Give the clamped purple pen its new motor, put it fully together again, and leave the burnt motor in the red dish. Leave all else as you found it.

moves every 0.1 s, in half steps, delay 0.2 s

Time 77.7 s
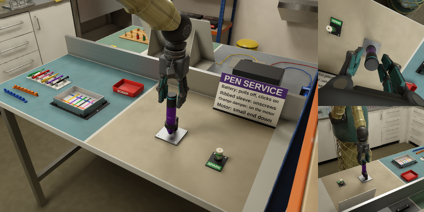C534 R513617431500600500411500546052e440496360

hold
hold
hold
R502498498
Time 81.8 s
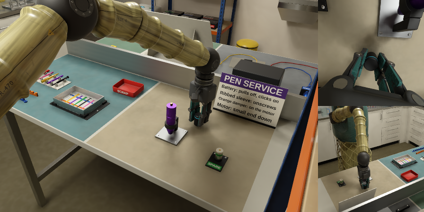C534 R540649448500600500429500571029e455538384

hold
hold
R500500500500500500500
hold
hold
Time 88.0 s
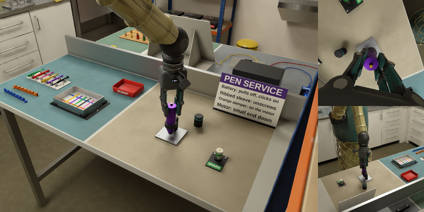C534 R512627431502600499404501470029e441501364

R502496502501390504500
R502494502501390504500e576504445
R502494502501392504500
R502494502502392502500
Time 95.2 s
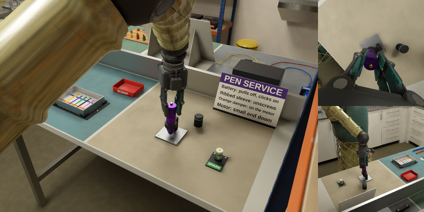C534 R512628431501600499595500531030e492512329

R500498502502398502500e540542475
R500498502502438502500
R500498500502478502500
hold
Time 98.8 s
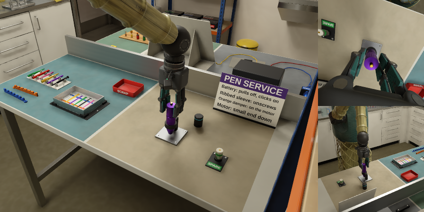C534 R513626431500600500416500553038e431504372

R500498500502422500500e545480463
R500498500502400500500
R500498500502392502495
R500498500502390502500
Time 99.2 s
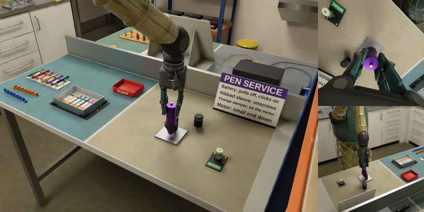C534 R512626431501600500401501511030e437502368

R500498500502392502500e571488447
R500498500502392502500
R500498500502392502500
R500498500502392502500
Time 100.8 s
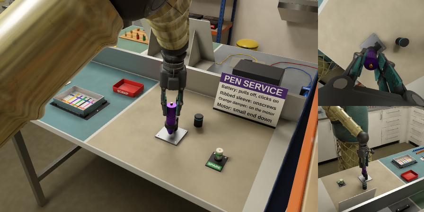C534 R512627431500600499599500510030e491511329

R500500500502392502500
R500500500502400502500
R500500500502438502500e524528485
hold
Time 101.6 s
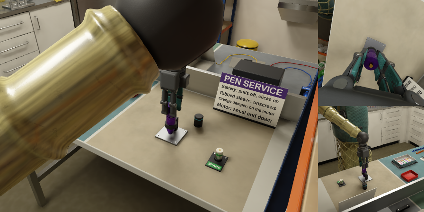C534 R512627431500600500543500590030e503522322

R500500500500526500508
R498500500498550500500
R496500501498576500500e478476517
R496498501500598500500
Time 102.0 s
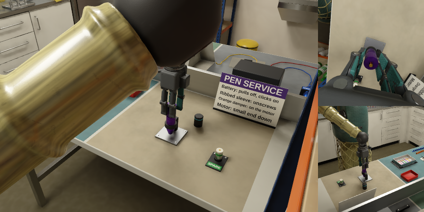C534 R512627431500600500555500584038e502522322

R498500500500608500500
R498498500498610500500e456462529
R498498500498610500500
R500498500498608500500
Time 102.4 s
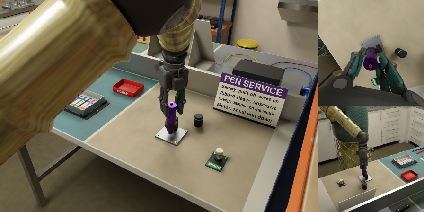C534 R512627431500600501597500524038e495514326

R498498500498608500500e449468534
R498500502498608500500
R500500500498610500500
R500498500498608498500
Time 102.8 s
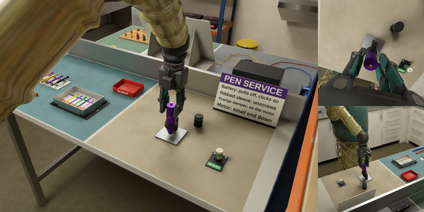C534 R512627431500600500583500444038e484507333

R498498500498608498500e440476541
R498498502500610500500
R500500500500608500500
R500500500498608500500
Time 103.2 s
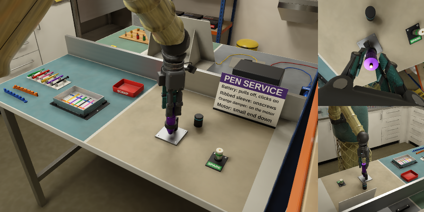C534 R512627431500600500514500401038e471501342

R498500500498608500500e435494548
R498498500498608500500
R500500500498608500500e438502546
R500500500498608500500
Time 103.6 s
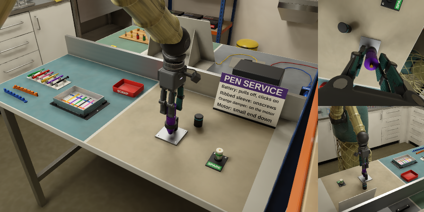C534 R512627431500600500436500423038e457498352

R498500500498608500500
R498500500496608498500e437516548
R500500500496608498500
R500498500498602500500
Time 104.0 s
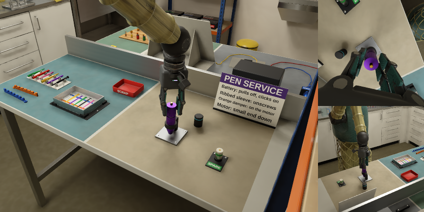C534 R512626431500600500400500497038e443500363

R500498500500562500500
R500500500500520498500
hold
hold
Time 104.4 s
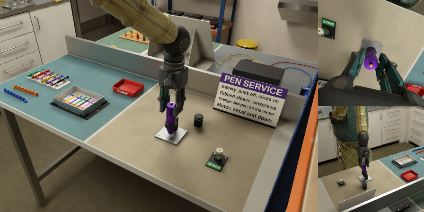C534 R512626431500600500415500553038e432504371

R500500500500490500488
R500498500500474500500
R500498500500440502500
R498498500502408502500
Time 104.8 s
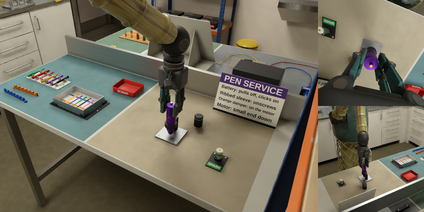C534 R512626431500600500412500548030e432504371

R498498500502396500500
R500498500502392502495e565482448
R500496500502392502500
R500496500502394502500
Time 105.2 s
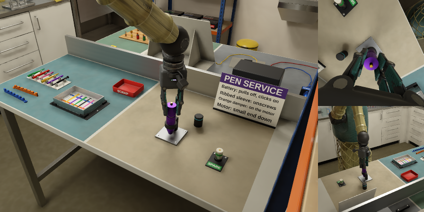C534 R512626431501600499402501482030e441500364

R500496500502392502500e574496445
R500496500501392504500
R500496500501394504500
R500496500502394502500
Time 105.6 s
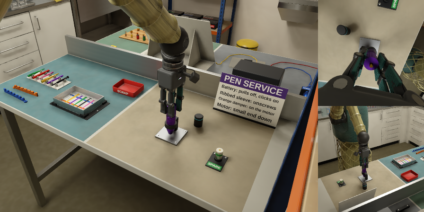C534 R512627431501600500447500415030e455498353

R500496500502392502500
R500494500502392502500e569520450
R500494500502392502500
R500494500502392502500
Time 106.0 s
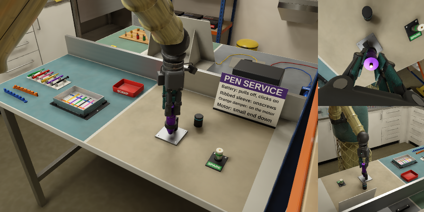C534 R512627431500600500526500404030e469500343

R500494502502392500500e562528456
R500494502504392501500
R502494500504394502500
R502494500502392502500
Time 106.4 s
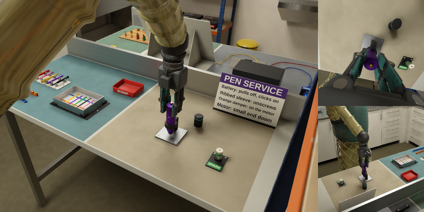C534 R512627431501600499589499455030e483506334

R500494502502392502500e551540466
R500494502502392502500
R500494500502394502500
R500494500502394502500e542540471
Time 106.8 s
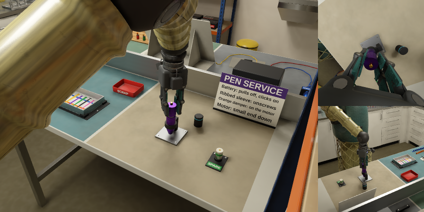C534 R512627431501600499594500535030e494513327

R500494500502394502500
R500492500502400502500
R500496500500438502500
hold
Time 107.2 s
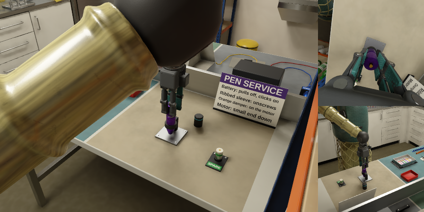C534 R512626431500600500539500592030e502522322

R498502500500498500500
hold
hold
R498496500
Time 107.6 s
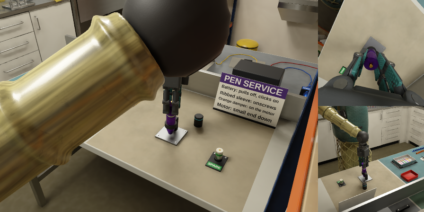C534 R512626431500600500521500598030e504524320

R498488500
R498480500500504500500e499496496
R498474500500510500500e497492496
R498468500498526500500e490482499
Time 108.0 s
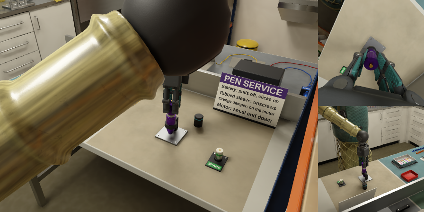C534 R512624431500600500522500598030e504523320

R496462501498548500500e482470502
R483466504498570500500e469460508
R469472506498586500500e458452515
R450480510498594498500e449446522
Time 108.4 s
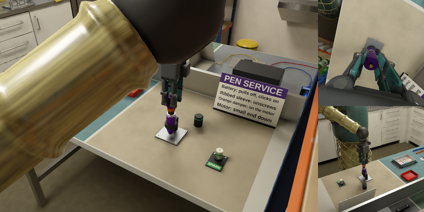C534 R511617431500600500548500588030e502520319

R436486510498598498500
R428494511498600500500
R428502513500600500500
R434518512500598500500e428456543
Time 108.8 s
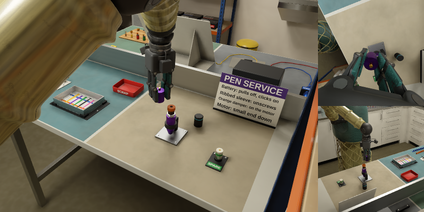C534 R502614433500600500591500542030e491508324

R442534509498598500500e429468547
R455550506498600500500e430478558
R463564505498600500500e431486564
R475570503500600500500e435498566
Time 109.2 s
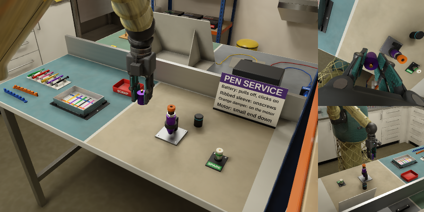C534 R486619435500600500591500458030e474498334

R484576502500600498500e437508567
R490574501498596498500e443514565
R496566501500586500500e450518560
R498554500500568500500e464518548
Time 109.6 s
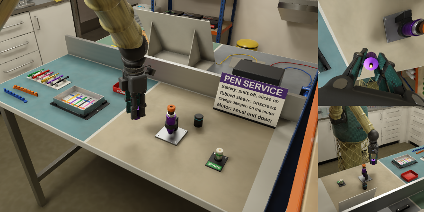C534 R481635436500600500537500407030e459497349

R498544498500548500500
R498528498500526498500
R500516498500510498500
R498506500500502500500
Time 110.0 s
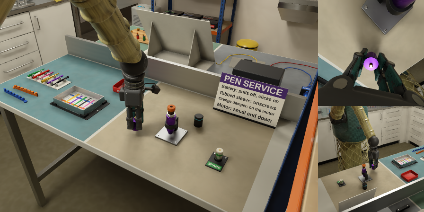C534 R481647436500600500491500400030e451501360

hold
hold
hold
hold
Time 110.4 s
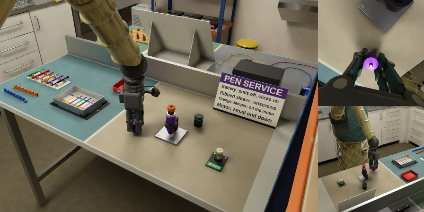C534 R481648436500600500489500401030e450502361

R500506500
R500514500
R500516500
R500512500
hold
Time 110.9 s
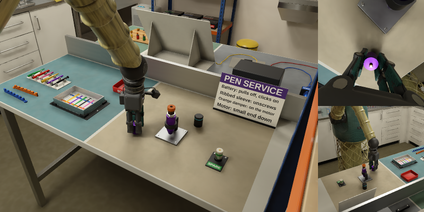C534 R481650436500600500489500401030e451503362

R498502500
hold
hold
R500502500500500500514
hold
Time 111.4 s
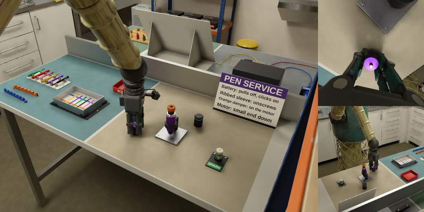C534 R481651436500600500489500401030e451504363

hold
hold
R498492500
R498482500
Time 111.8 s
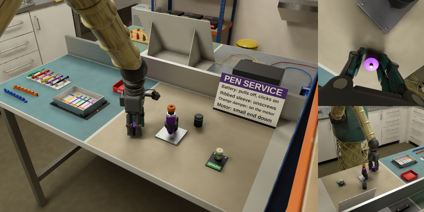C534 R481651436500600500489500401044e451504363

R500464500
R500442500
R504420501
R508406499e492458455
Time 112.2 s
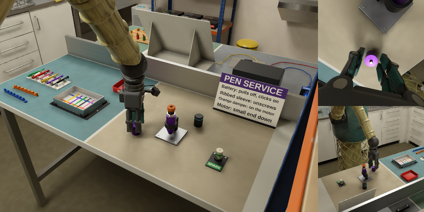C534 R481646436500600500489500401044e450502361

R521402497e500460452
R537406495
R555426493
R572454489
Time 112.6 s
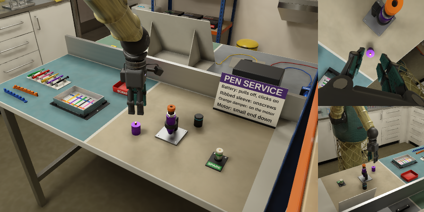C534 R485625435500600500489500401044e448493352

R586480489
R595500486
R582516488
R556528491e540528501
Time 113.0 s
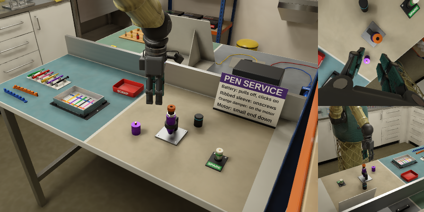C534 R501616433500600500489500401044e454491345

R529532496
R510528499
R500518500
hold
